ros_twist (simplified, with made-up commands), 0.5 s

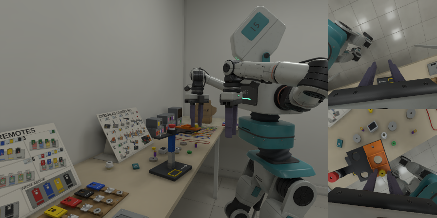R 389 -60 218, 2 3 -100, -93 -35 -3, 35. L 321 221 238, -1 0 -100, 66 75 0, 45. Base. Camera 658 953 429, -9 -99 -12, -100 9 0

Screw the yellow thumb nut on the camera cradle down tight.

right_twist: {linear: {x: 0.000, y: 0.000, z: 0.001}, angular: {x: -0.04, y: -0.04, z: 1.50}}
right_gripper: {position: 0.035}
left_twist: {linear: {x: 0.000, y: 0.000, z: 0.000}, angular: {x: 0.00, y: 0.00, z: 0.00}}
left_gripper: {position: 0.045}
cmd_vel: {linear: {x: 0.000, y: 0.000}, angular: {z: 0.000}}
